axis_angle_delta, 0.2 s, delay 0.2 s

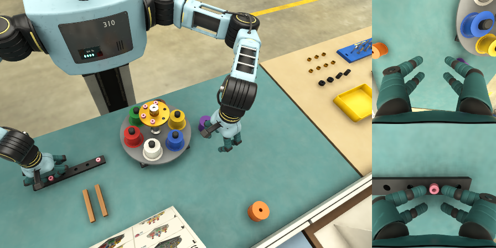R 333 -309 4, 0 0 -100, 1 -100 0, 22, tips 19 -19 109, 19 19 109, -19 20 109, -19 -19 109. L 521 227 180, 0 0 -100, -98 -18 0, 40, tips 19 28 131, 19 -29 131, -19 -28 131, -19 28 131. Base. Camera 751 -51 783, -45 29 -84, 44 89 7

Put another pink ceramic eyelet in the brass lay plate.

right position: 0.0 0.0 -0.2; gripper: 1.2; thumb: 0.0 0.5 0.1; index: 0.0 -0.5 0.1; middle: 0.0 -0.5 0.0; ring: 0.0 0.5 0.0
left position: 0.0 0.0 0.0; gripper: 4.0; index: 0.0 0.0 0.0; middle: 0.0 -0.1 0.0; ring: 0.0 0.0 0.0
base: 0.0 0.0 0.0
